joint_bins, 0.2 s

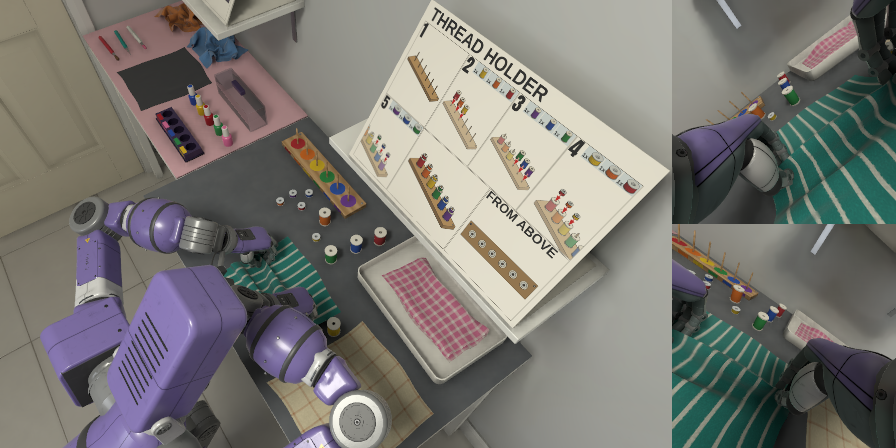R joints 151 14 -84 119 -107 105 -72, 483 49 46, 4 0 -100, 99 -11 4, 0, tips 15 41 122, 20 55 125, 4 54 124, -13 52 121. L joints 123 75 -60 136 70 -82 54, 504 229 14, 4 -1 -100, -99 11 -4, 10, tips 16 -38 122, 21 -61 124, 4 -64 125, -13 -62 121. Torso joints 129. Base. Camera 274 -368 1081, 34 45 -83, 79 -61 0

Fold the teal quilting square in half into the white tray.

128 128 128 128 128 128 128 0 128 128 128 128 128 128 128 128 128 128 128 128 128 128 128 128 128 128 128 15 128 127 128 128 130 128 128 130 128 128 129 128 128 128 128 128
